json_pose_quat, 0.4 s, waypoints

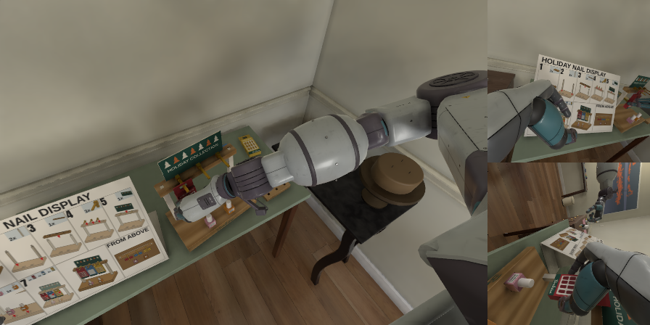R 511 -9 934, 67 21 -71, -28 96 2, 33, tips 21 21 153, 22 95 155, 9 55 82. L 343 427 963, 10 -76 -64, -99 -13 0, 15, tips 22 -33 153, 23 -84 155, 9 -54 93. Base. Camera 140 -30 1511, 60 -25 -76, -38 -92 0
{"right": {"position": [0.511, -0.009, 0.934], "rotation": [0.377, -0.127, 0.915, 0.062], "gripper": 0.033, "thumb": [0.021, 0.021, 0.153], "index": [0.022, 0.095, 0.155], "middle": [0.009, 0.055, 0.082]}, "left": {"position": [0.343, 0.427, 0.963], "rotation": [0.276, 0.682, -0.598, 0.319], "gripper": 0.015, "thumb": [0.022, -0.033, 0.153], "index": [0.023, -0.084, 0.155], "middle": [0.009, -0.054, 0.093]}, "base": [0.000, 0.000, 0.000]}

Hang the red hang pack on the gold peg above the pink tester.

{"right": {"rotation": [0.377, -0.126, 0.915, 0.062], "gripper": 0.018, "thumb": [0.021, 0.028, 0.152], "index": [0.023, 0.089, 0.154]}, "left": {"position": [0.344, 0.428, 0.963], "gripper": 0.016, "thumb": [0.021, -0.033, 0.153], "index": [0.023, -0.083, 0.154], "middle": [0.008, -0.054, 0.093]}}
